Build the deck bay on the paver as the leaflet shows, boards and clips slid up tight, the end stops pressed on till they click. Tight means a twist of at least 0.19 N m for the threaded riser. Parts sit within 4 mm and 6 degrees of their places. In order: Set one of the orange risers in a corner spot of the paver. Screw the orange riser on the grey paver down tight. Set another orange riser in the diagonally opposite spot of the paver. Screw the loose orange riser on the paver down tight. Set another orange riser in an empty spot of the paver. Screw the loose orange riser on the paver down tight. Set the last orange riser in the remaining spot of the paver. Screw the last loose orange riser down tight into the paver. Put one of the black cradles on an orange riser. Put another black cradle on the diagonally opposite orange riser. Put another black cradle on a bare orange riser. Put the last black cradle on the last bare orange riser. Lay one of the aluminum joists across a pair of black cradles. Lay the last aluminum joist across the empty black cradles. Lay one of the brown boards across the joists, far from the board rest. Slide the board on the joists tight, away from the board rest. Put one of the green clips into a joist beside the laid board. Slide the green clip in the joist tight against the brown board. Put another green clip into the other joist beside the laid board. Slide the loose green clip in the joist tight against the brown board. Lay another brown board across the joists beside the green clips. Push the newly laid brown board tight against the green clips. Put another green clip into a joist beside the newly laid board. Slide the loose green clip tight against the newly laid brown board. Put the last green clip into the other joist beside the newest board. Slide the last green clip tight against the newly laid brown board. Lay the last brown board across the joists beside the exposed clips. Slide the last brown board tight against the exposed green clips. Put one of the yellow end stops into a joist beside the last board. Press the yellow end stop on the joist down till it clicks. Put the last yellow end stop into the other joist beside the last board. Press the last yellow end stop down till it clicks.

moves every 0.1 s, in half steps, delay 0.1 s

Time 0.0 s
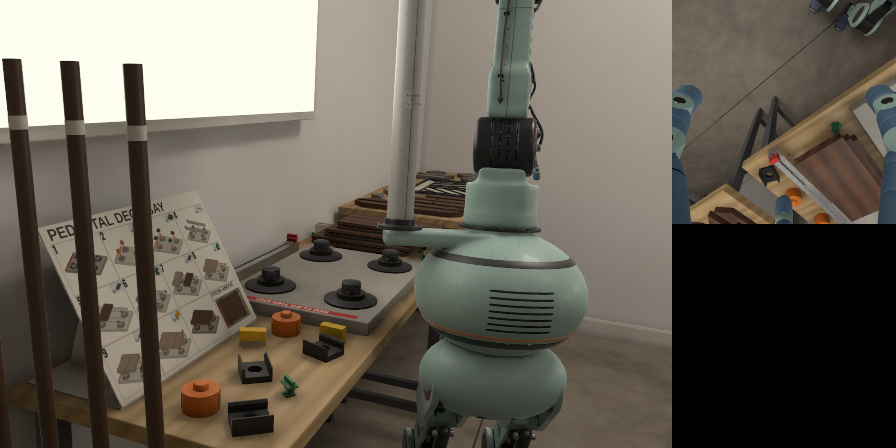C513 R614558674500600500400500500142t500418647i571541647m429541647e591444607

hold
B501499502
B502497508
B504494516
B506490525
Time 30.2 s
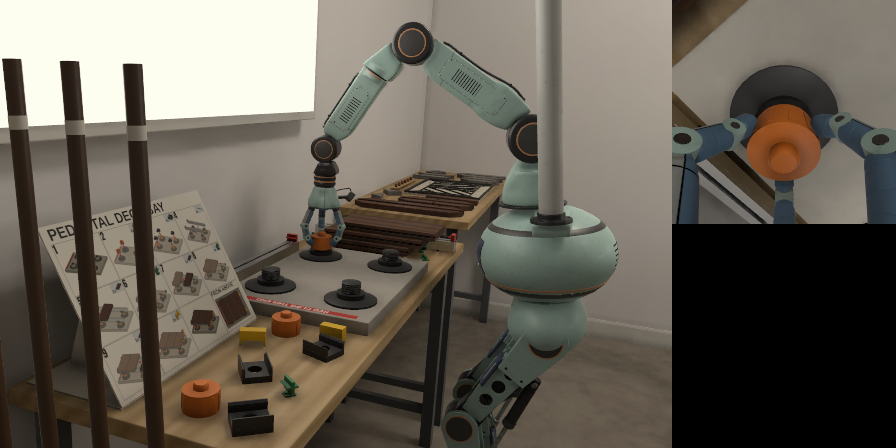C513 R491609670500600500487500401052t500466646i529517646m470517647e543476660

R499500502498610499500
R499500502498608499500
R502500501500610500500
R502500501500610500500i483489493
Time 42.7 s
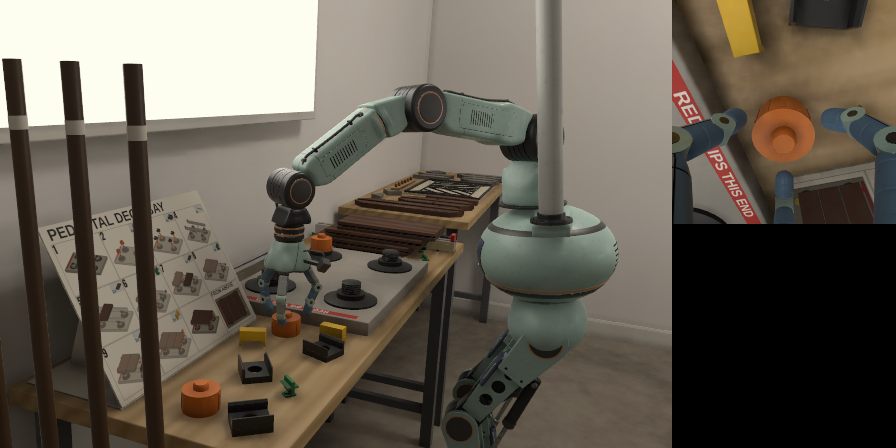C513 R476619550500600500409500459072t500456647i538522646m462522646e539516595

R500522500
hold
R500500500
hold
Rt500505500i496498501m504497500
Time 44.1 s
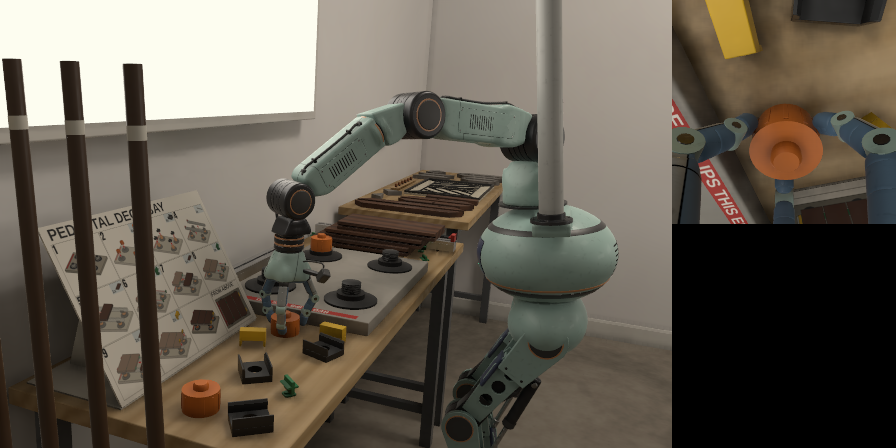C513 R476622550500600500409500459055t500466647i531519647m469518647e539518594

Rt500516495i481489493m517491494
Rm516491494
hold
Ri483489494
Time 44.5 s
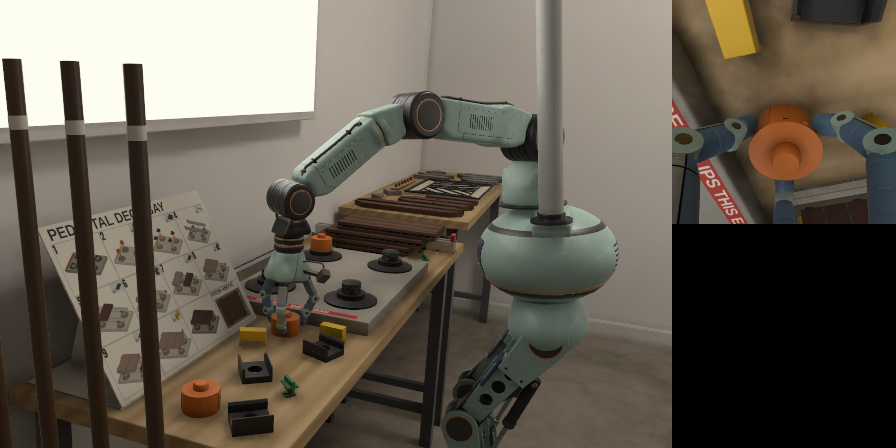C513 R476622550500600500409500459052t500467646i530518646m470517646e539518594

Rt500514496
R500496500
R500480500
R502460501500496500500
R504450505500488500500
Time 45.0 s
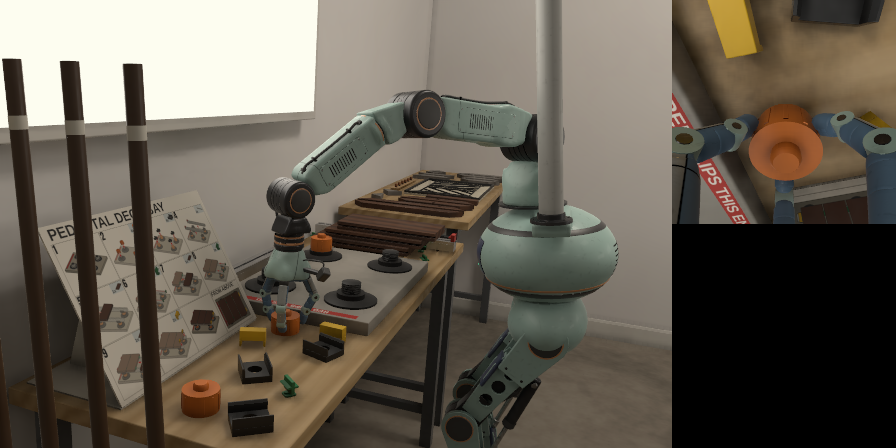C513 R476619550499600500409499459052t500467646i530518646m470517646e539514595

R510448507501478498500
R514444512501466498500
R518438517500454500500
R523424521500440500500
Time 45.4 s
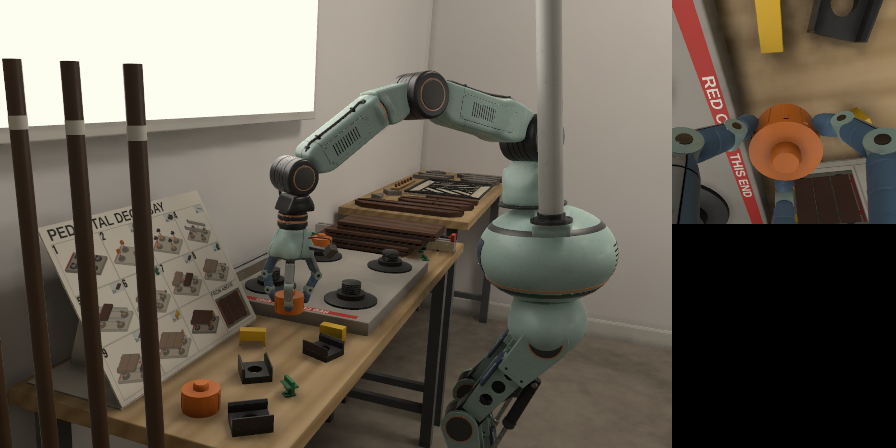C513 R478607552500600500419500441052t500467646i530518646m470517646e542501598

R527414526500428500500
R529410527500422500500
R531410528501420498500
R530408529501420498500
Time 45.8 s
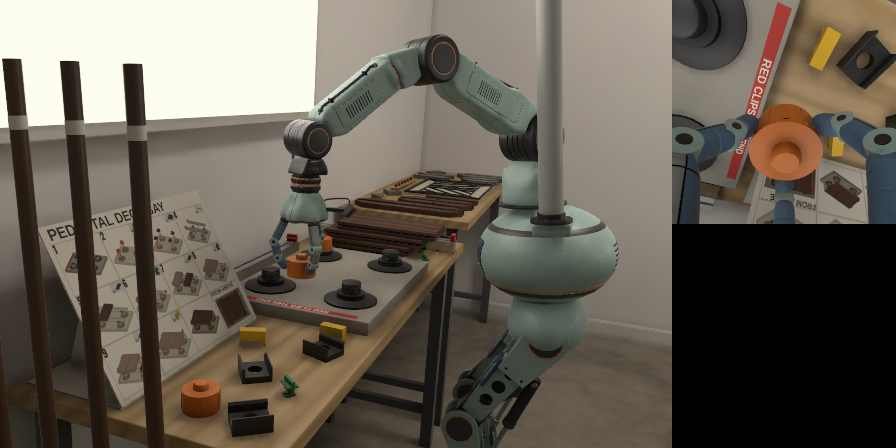C513 R484588558499600499463499407052t500467646i530518646m470517646e548482604

R530410529501422498500
R529416527500424500500
R526426523500432500500
R518446517503450499500
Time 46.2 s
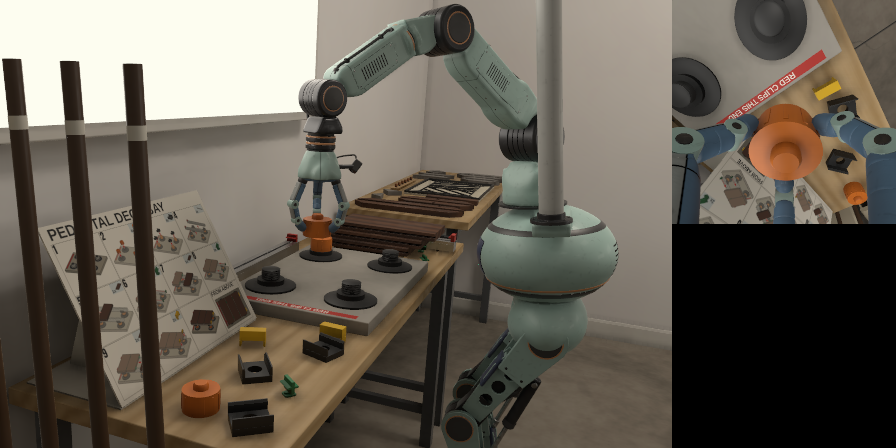C513 R491569564500600499520499402052t500467646i530518646m470517646e556468611

R511462510503466499500
R506482506501484498500
hold
R499500502500500500500
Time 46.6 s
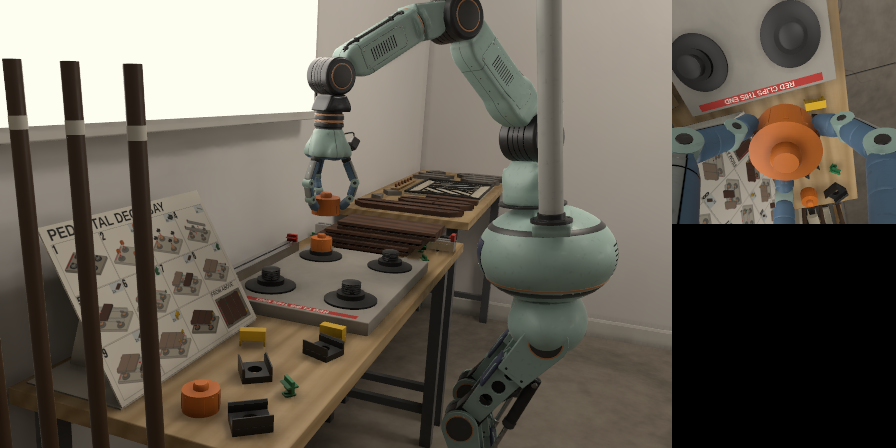C513 R493562566500600500540500408052t500467646i530518646m470517646e558465612

hold
R500502500
R501510498e500510500
R503522499e502524501
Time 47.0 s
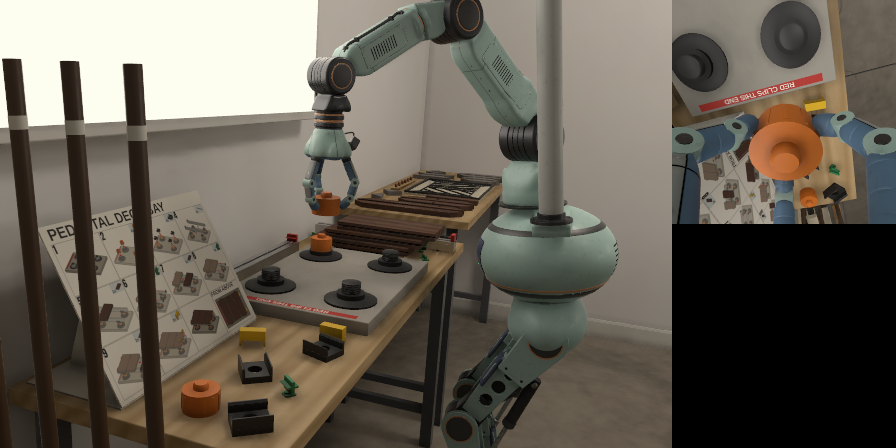C513 R493563566500600500540500408052t500467646i530518646m470517646e558465612

R504534497e504540502
R503540499500500500500e503548504
R500548500e499552502
R497548501e499548502
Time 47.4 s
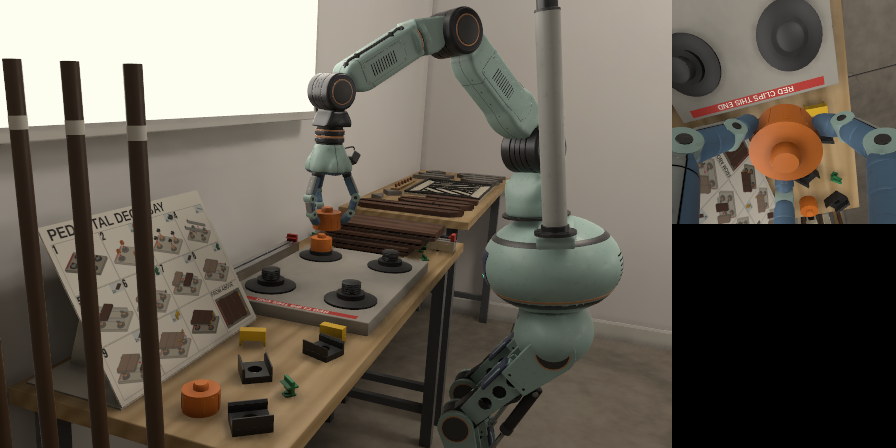C513 R494573566501600500540500408052t500467646i530518646m470517646e558476612

R497542501i484488494m516490494e501544503
R499538502e501542503
R500536500e502542501
R500536500e502540501
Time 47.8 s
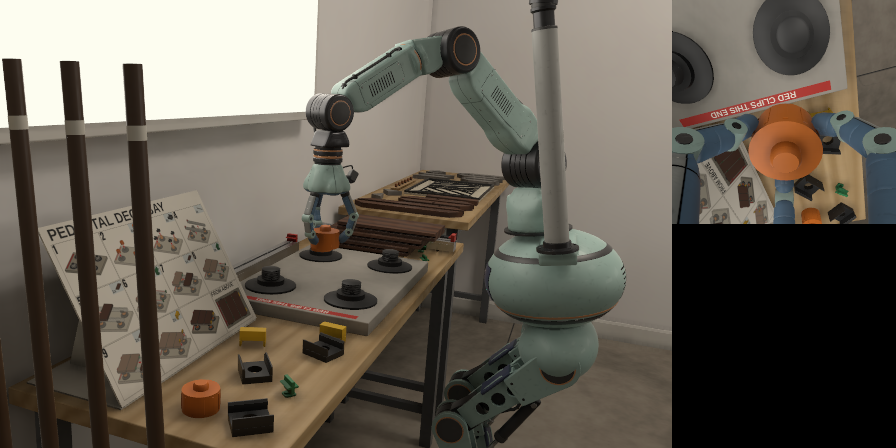C513 R493582566501600500540500408052t500467647i530517646m471517646e558485613

R500540500e499540502
R498540499e499540502
R498540499e499540502
R500542500e499540502
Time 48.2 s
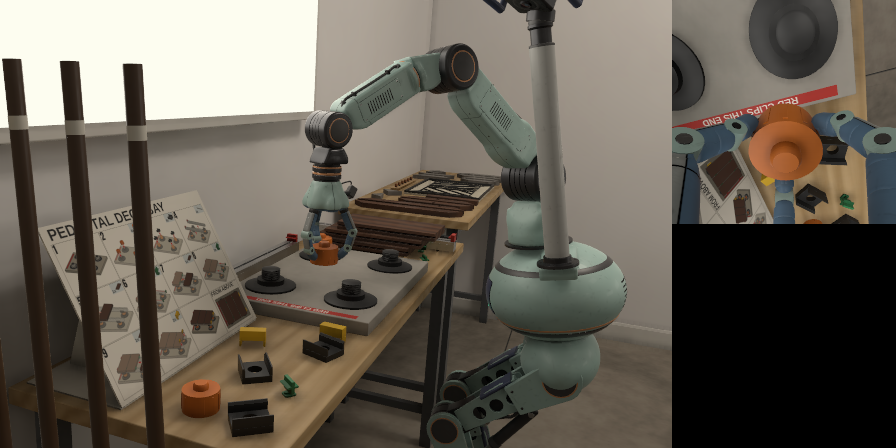C513 R493591566501600500540500408052t500467647i530517646m471517646e558494613

R499538502e498538504
R499534502e500536504
R500524500e502534505
R500512500
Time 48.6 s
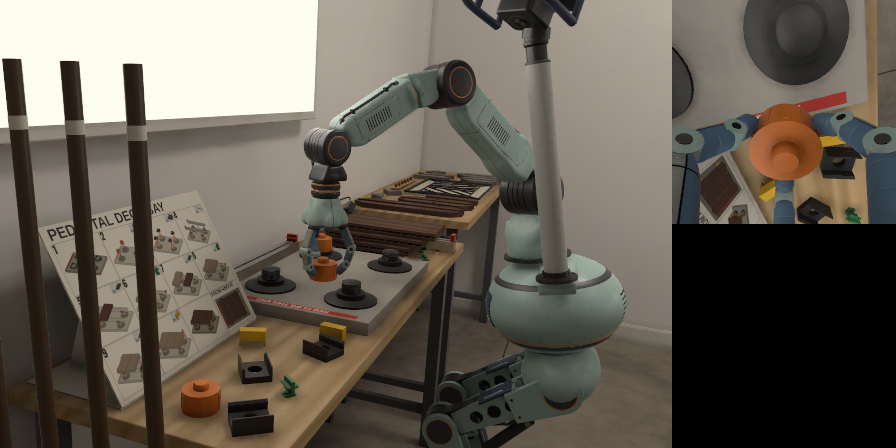C513 R493599566501600500540500408052t500467647i530517646m471517646e558502614

R500502500
hold
hold
hold
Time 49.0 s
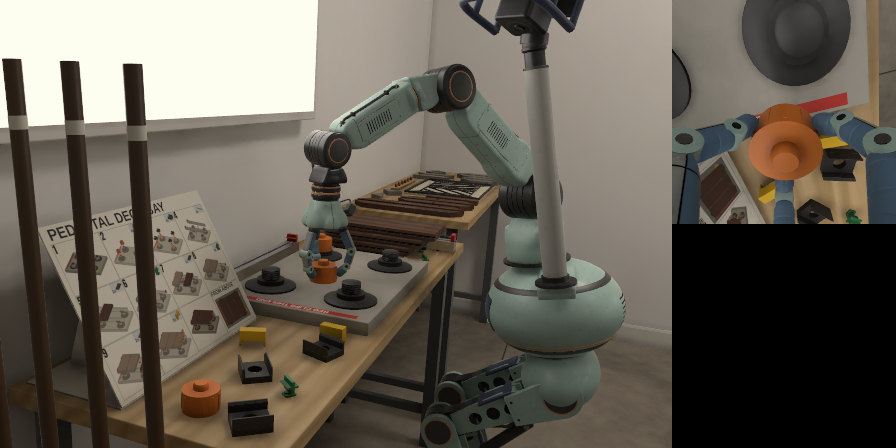C513 R493599566501600500540500408052t500467647i530517646m471517646e558503614

R509498509499476502500
R517494518499448502500
R527488526500430500500
R532486528500418500500
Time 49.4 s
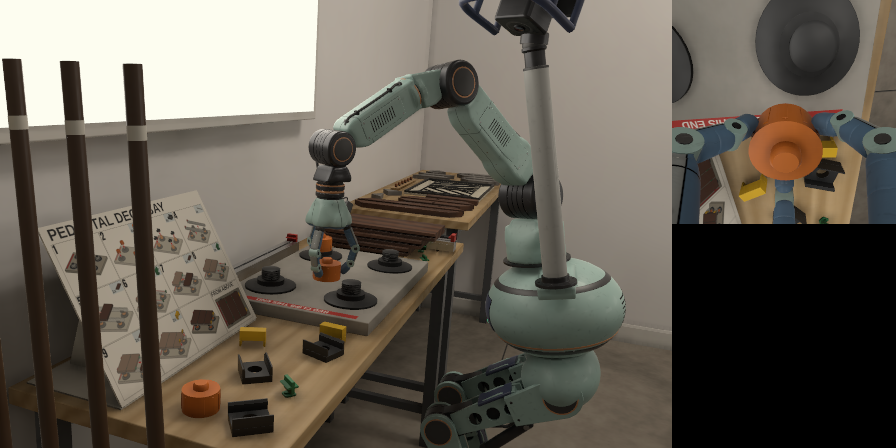C513 R497597569500600500568500427052t500467647i530517646m471517646e561499617

R534488529500412500500
R533488531500410500500
R532490530500412500500
R533492531500412500500
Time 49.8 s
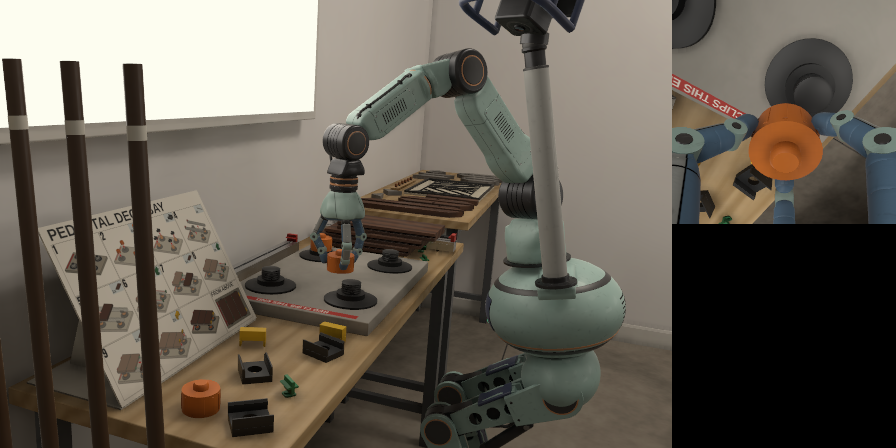C513 R504595576500600499599500485052t500467647i530517646m471517646e567492622

R532498528500416500500
R525506525500426500500
R517522516500452500500
R507530508500480500500
